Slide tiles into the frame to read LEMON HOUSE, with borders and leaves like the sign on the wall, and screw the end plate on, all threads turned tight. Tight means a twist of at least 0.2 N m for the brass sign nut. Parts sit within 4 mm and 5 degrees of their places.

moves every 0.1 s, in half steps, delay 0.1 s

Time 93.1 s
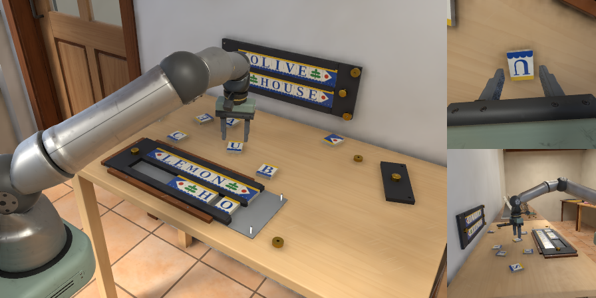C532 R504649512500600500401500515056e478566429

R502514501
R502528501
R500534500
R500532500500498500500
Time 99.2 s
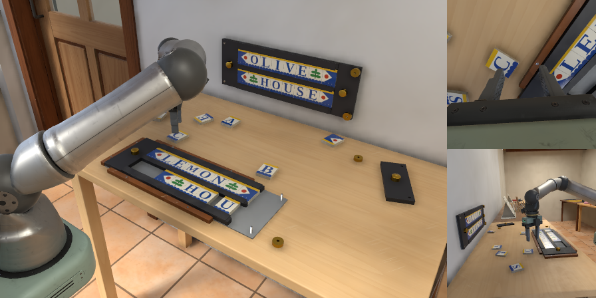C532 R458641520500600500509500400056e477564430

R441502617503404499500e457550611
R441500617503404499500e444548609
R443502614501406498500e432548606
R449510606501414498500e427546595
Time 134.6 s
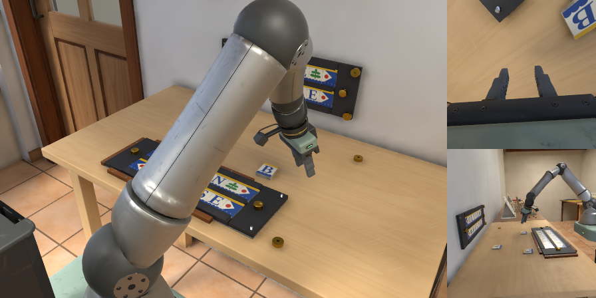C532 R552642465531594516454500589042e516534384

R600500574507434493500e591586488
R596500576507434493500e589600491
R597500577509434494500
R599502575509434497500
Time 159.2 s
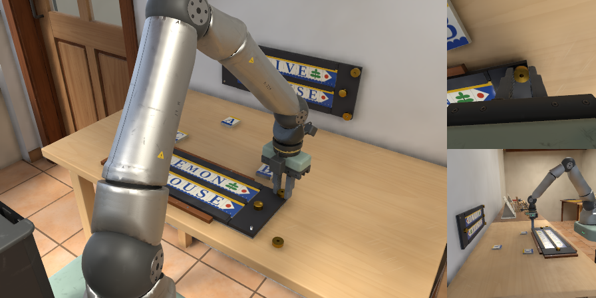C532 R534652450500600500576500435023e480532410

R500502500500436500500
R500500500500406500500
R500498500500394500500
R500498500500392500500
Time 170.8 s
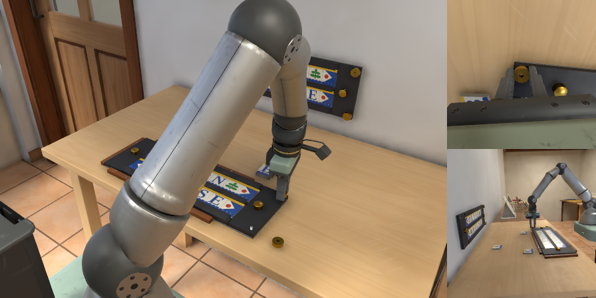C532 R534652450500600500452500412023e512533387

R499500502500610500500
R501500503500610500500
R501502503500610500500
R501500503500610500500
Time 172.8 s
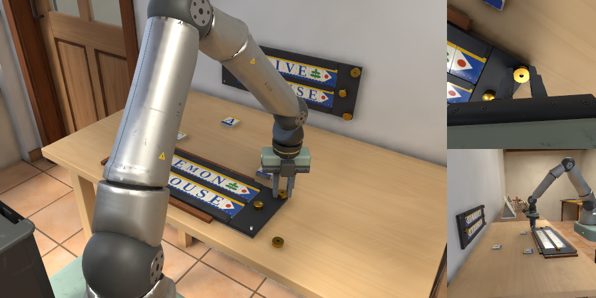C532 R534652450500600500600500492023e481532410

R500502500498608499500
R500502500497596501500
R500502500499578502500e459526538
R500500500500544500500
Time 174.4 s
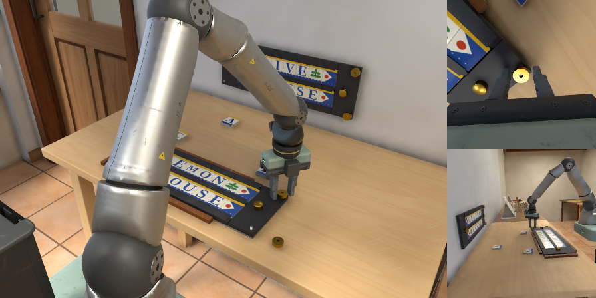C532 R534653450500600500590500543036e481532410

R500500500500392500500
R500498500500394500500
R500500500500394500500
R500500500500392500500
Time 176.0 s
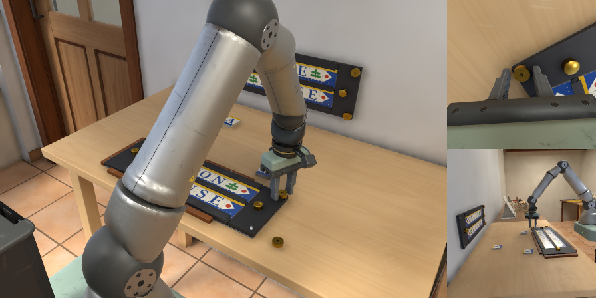C532 R534653450500600500421500439036e505531392

R500500500500392500500
R501500498500392500500
R500500500500394500500
R500502500500396500500
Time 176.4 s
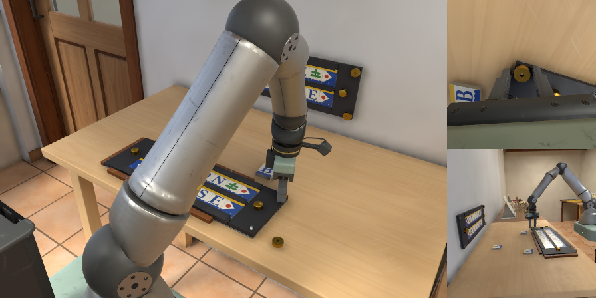C532 R534652450500600500493500400036e511532387

R500500500500404500500
R500500500500422500500
R500500500500456500500
hold
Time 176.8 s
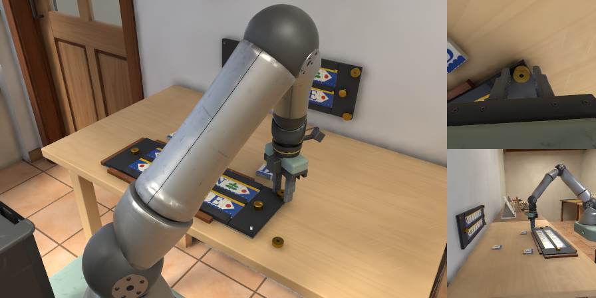C532 R534653450500600500555500417036e517535383

hold
R500500500500514500464
R500500500500532500500
R500500500500568500500
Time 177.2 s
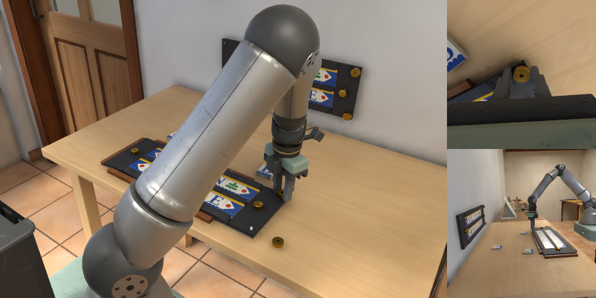C532 R534653450500600500551500414024e518535383

R500500500500600500500
R500500500500612500500
R499500502500614500500
R499500502500614500500
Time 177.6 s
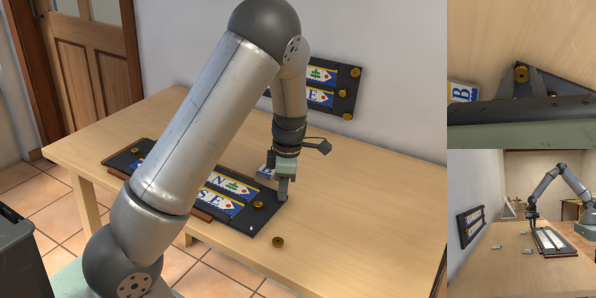C532 R534653450500600500478500402023e512533387

R499500502500614500500
R499500502500614500500
R499500502500614500500
R501500503500614500500
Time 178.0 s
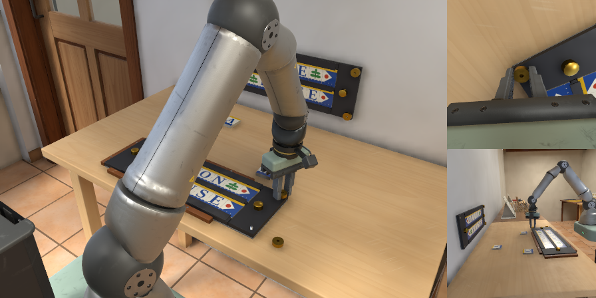C532 R534653449500600500410500455023e505531392

R501500503500614500500
R501500503500614500500
R501500503500614500500
R501500503500614500500
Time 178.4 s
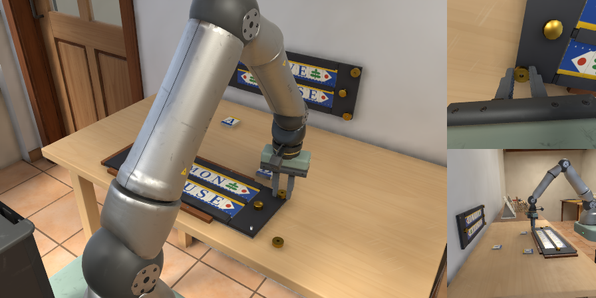C532 R534653450500600500409500541023e499530396

R501500503500614500500
R502500501500614500500
R502500501500614500500
R502502501500614500500
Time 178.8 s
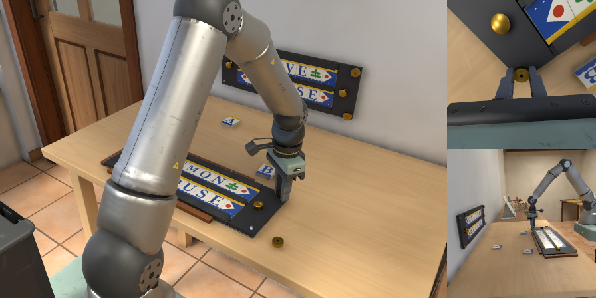C532 R533653450500600500474500597023e492530401

R502502501498614499500
R502502501498614499500
R502500501500614500500
R502500501500614500500
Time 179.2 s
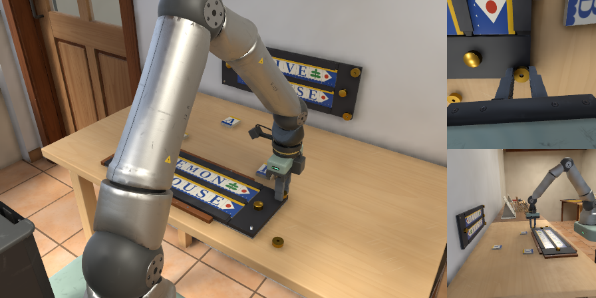C532 R534653450500600500559500581023e486531406

R503502499500616500500
R503502499500614500500
R501502498498614499500
R500502500498614499500
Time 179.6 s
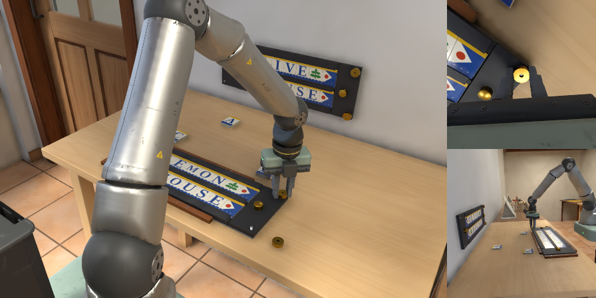C532 R534653450500600500600500506023e479533411

R500500500500612500500
R500500500500602500500
R500500500499588502500
R500502500499572502500e467524531
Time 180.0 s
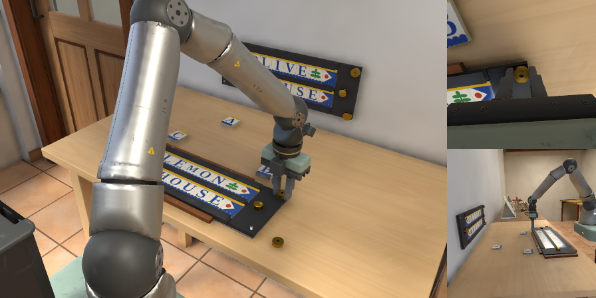C532 R534653450500600500572500431023e472536417

R500500500500556500500e462530534
R500500500498532499500
hold
hold
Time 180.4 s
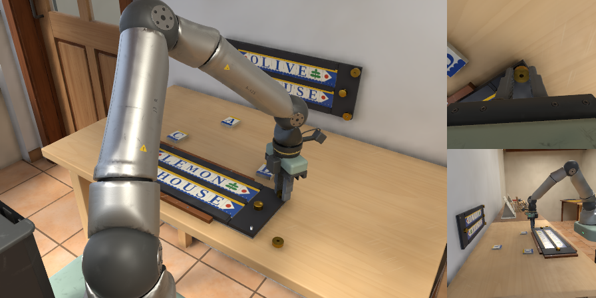C532 R534653450500600500546500411023e466541423

R500500500500502500519
hold
hold
hold
R500498500
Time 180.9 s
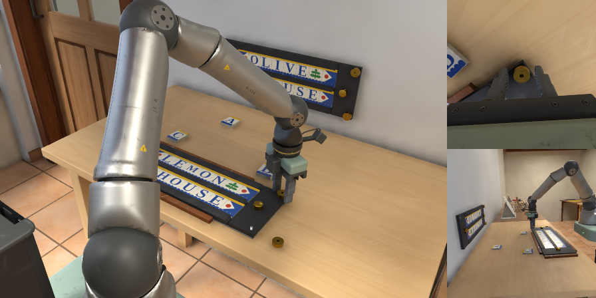C532 R534653450500600500545500411042e466541423

R500484500e486502503
R498466499500498500500e474500502
R498452496500486500500e480486486
R500450493500470500500
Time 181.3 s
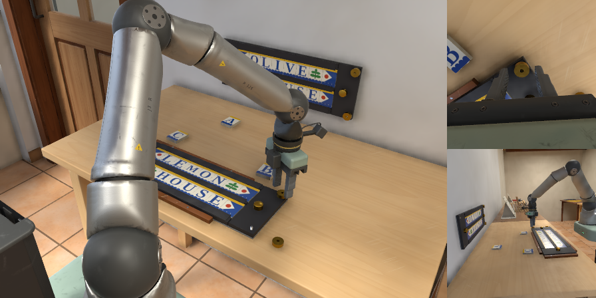C532 R534648450500600500547500412042e463541423

R499468484500446500500
R498490479500422500500
R498500474500408500500
R497500473500404500500e533464452
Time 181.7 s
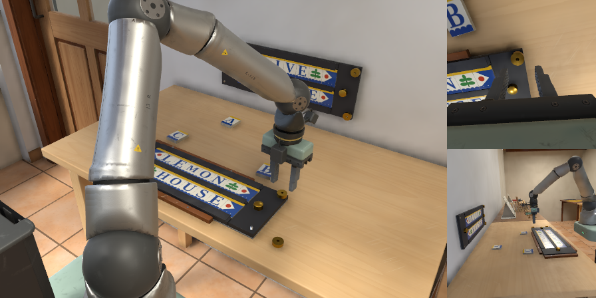C532 R533642446500600500583500444042e464534415

R495498475500402500500
R495498475500402500500
R495500475500402500500
R495500472500400500500
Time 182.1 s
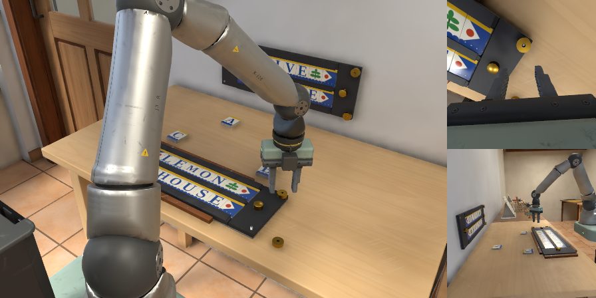C532 R533642441500600500600500507042e470527405

R497500473500402500500
R497500473499402502500
R497500473499402502500
R497500473500402500500
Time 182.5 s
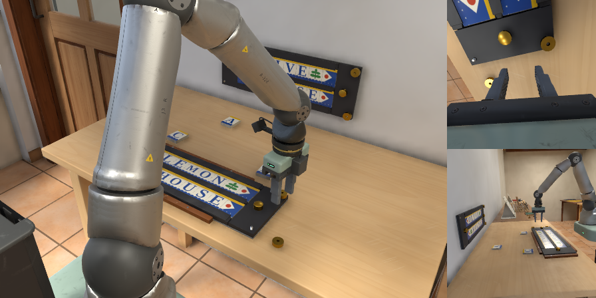C532 R532642434500600500559500581042e476523397

R495500475500402500500
R495500475500402500500
R497500473500400500500
R497500473500400500500
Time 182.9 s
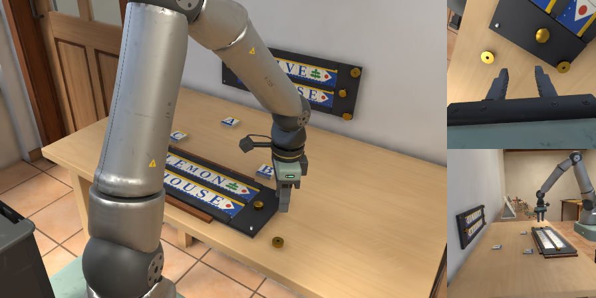C532 R531642428500600500487500599042e479520389

R497500473500402500500
R497500473500402500500
R495500472500402500500
R495500475500402500500
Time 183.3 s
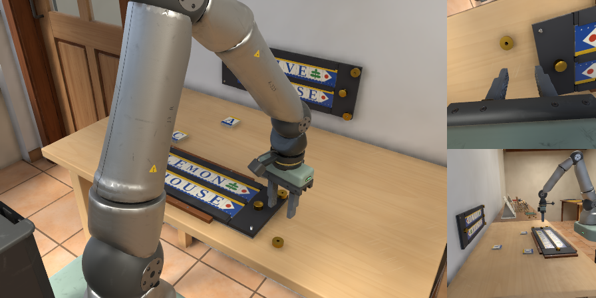C532 R530642422500600500422500562042e481518383

R495500475500402500500
R497500473498400499500
R497500473498400499500
R495502475500406500500
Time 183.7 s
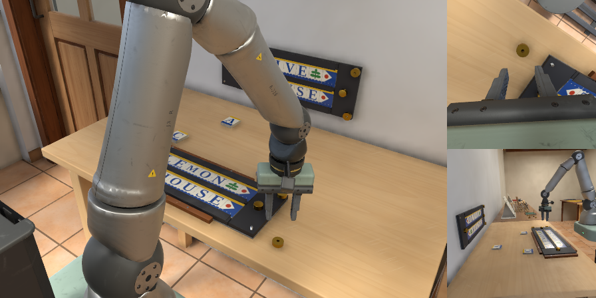C532 R529642416500600500400500490042e482517377

R498510479500418500500
R497522483499436502500
R497532491499462502500
R499534494500484500500
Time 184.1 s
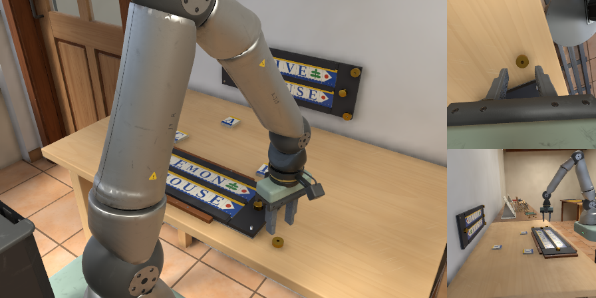C532 R528645412500600500421500438042e484517375

R499522497
hold
hold
hold
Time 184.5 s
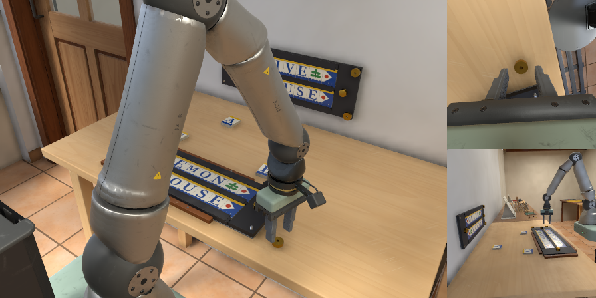C532 R528649412500600500424500435042e487518377

hold
hold
R501500503
hold
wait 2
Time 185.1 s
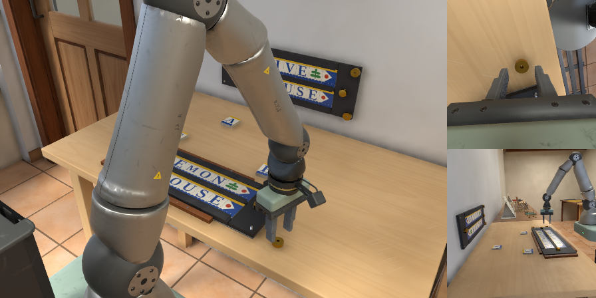C532 R528649412500600500424500436042e487518377

R500514500
R500528500
R500534500
R497530501
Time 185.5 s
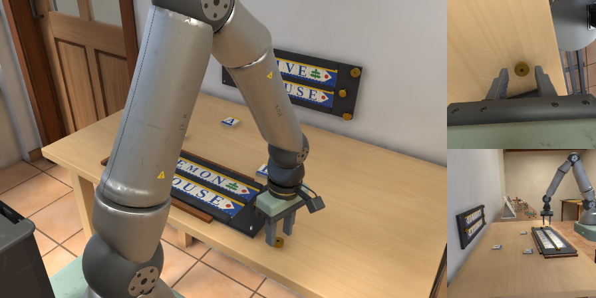C532 R528653412500600500424500435042e489519379

R497518501
R500506500
hold
hold
R500500500500498500460
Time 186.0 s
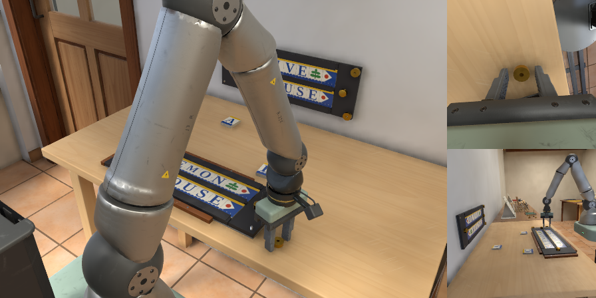C532 R528657412500600500424500435042e492521382

R500500500500498500460
R500500500500500500467
hold
R500496500
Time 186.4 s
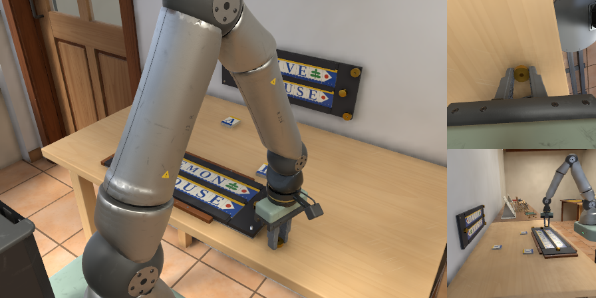C532 R528657412500600500424500435023e492521382

R500482500
R500464500500498500500
R497442501500488500500
R492432504500472500500
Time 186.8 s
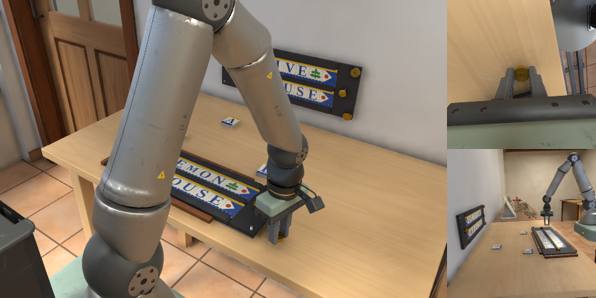C532 R528652412500600500424500435023e489519379

R484450509500446500500
R479476512500424500500
R475494515500410500500
R474498513500404500500
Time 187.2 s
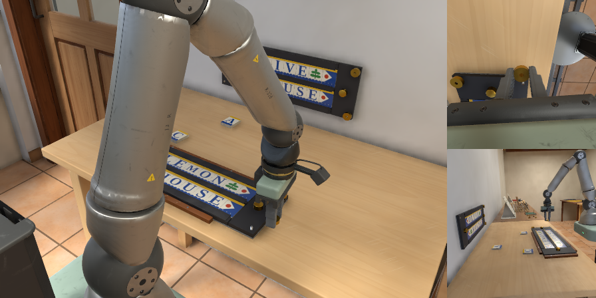C532 R524642414500600500463500407023e482515372

R473500515500402500500
R473500515500402500500
R474500516500402500500
R475502515502408501500
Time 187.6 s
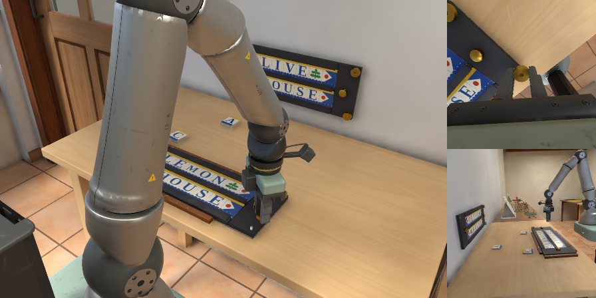C532 R518641418501600500538500408023e481515371

R482508509501430503500
R488516506500454500500
R491520506500466500500e530506499
R492526504500476500500e544510496
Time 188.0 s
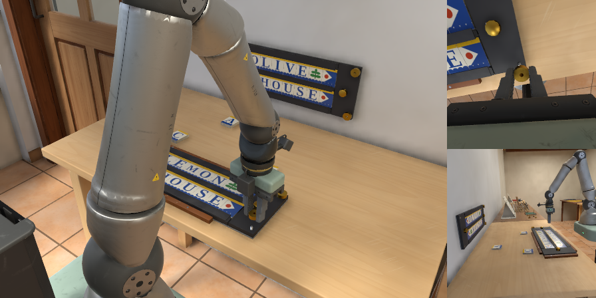C532 R514644420500600500577500436023e482515372

R499532502500488500500e545512505
R499526502500496500500e530510506
hold
hold
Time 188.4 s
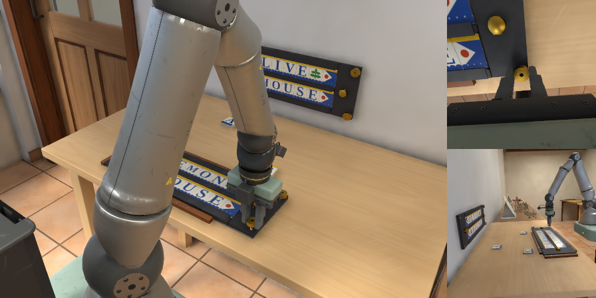C532 R514650420500600500582500443023e491518372

hold
R500504500
R500506500
R500508500e513504499
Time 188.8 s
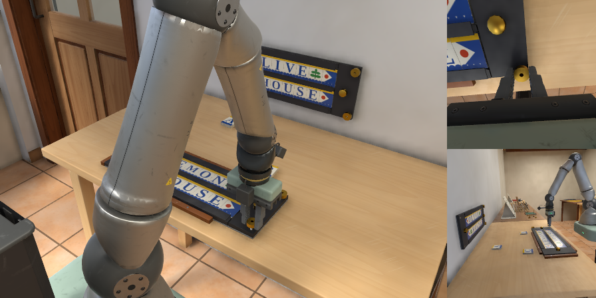C532 R514650420500600500582500443023e491518372

R500508500500502500500e516504499
R500506500500512500500
R501504503500530500500
R501500503500564500500
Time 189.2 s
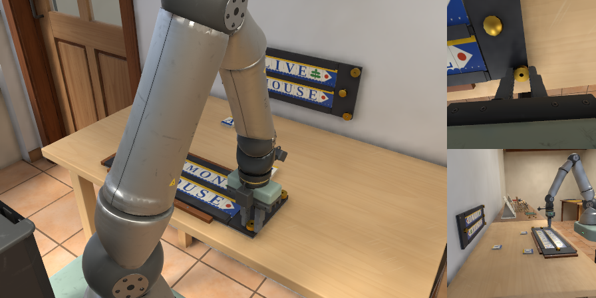C532 R514652420500600500578500437023e493519372

R501502503500596500500
R502502501501610498500
R502502501501610498500
R502502501500612500500
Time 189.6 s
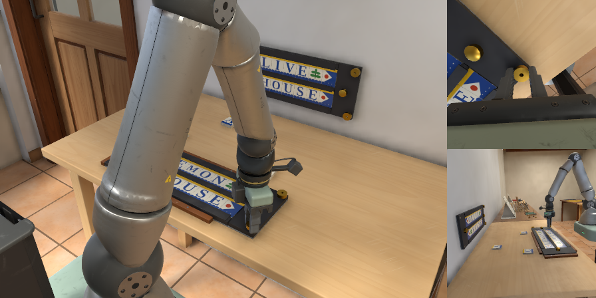C532 R514652420500600500527500404023e490518375

R502502501500612500500
R502502501500612500500
R502502501500612500500
R502502501498612499500
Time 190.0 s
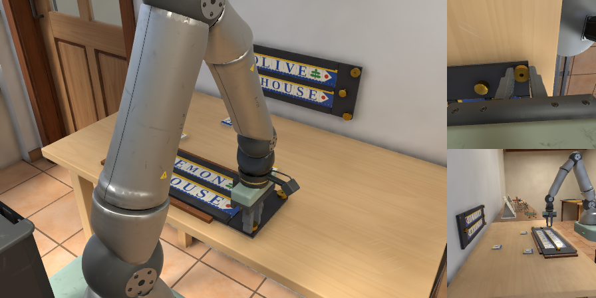C532 R514652420500600500437500423023e487518377

R502502501500612500500
R502502501500612500500
R502502501500612500500
R502502501500612500500
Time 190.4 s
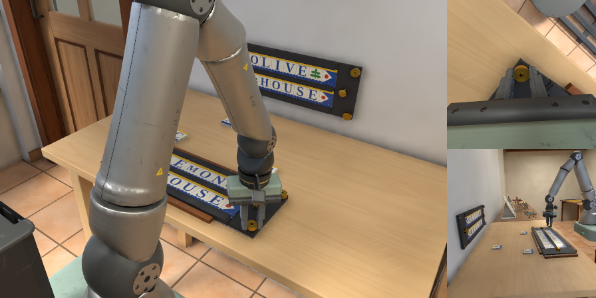C532 R514652420500600500400500497023e483518380

R502502501500612500500
R502502501500612500500
R502502501500612500500
R502502501500610500500
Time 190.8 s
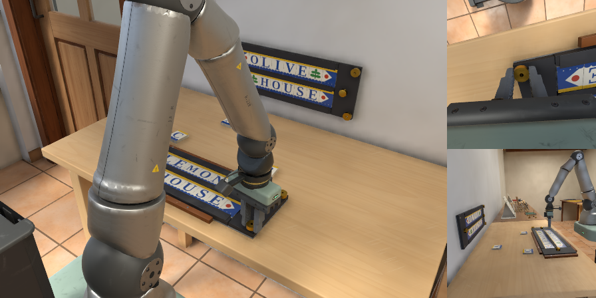C532 R514652420500600500433500574023e480518382

R500502500500610500500
R499502502500612500500
R499502502500612500500
R501502503500612500500
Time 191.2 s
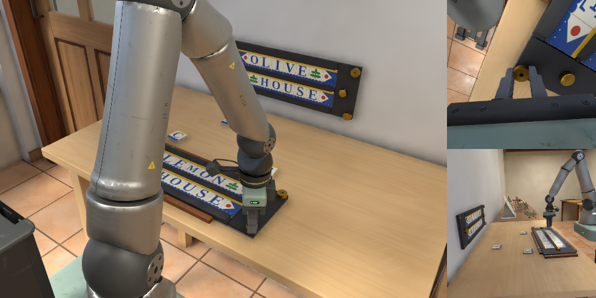C532 R514652420500600500511500599023e477518385

R502502501500612500500
R501502503500612500500
R501502503500612500500
R501502503500612500500
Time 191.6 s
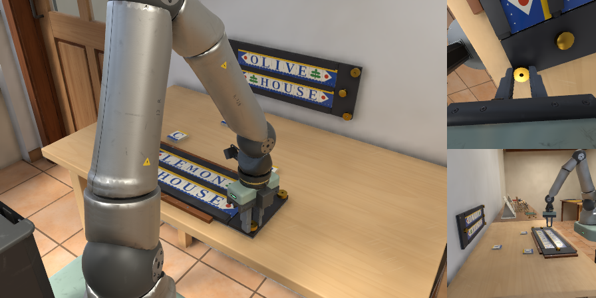C532 R514652420500600500583500556023e473519388

R501502503500610500500
R501502503500610500500
R501502503500608500500e466512532
R501502503500598500500
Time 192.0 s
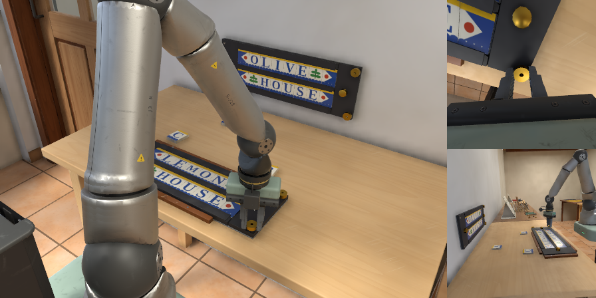C532 R514652420500600500597500475023e468520392

R501502503500580500500
R501500503500546500500
hold
hold
